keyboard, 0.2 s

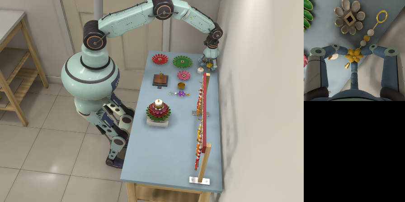R 351 1119 1334, 3 100 0, 97 -3 -23, 36, tips 0 -26 132, 22 13 132, -23 13 132. Base. Camera 1145, 0 73 68, 100 1 0

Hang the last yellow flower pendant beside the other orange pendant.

> a18 r37 s14 k1 e3 l5 x15
